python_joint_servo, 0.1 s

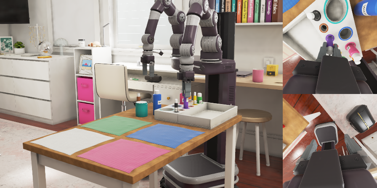R joints -16 9 30 120 0 22 16, 332 -110 160, 0 0 -100, 0 -100 0, 94. L joints 37 26 29 98 0 27 -47, 361 419 121, 1 0 -100, -17 -98 -1, 23. Torso joints 659. Base. Camera 1255 1928 465, -39 -90 -19, -92 40 -2
right.servo_j([-0.281, 0.150, 0.520, 2.090, 0.000, 0.382, 0.281])
right.gripper.move(0.094)
left.servo_j([0.654, 0.451, 0.503, 1.702, 0.002, 0.476, -0.829])
left.gripper.move(0.023)
torso.move(0.659)
base.move(0.000, 0.000, 0.000)

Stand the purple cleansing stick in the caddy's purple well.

left.servo_j([0.655, 0.476, 0.514, 1.691, 0.002, 0.450, -0.830])
left.gripper.move(0.021)
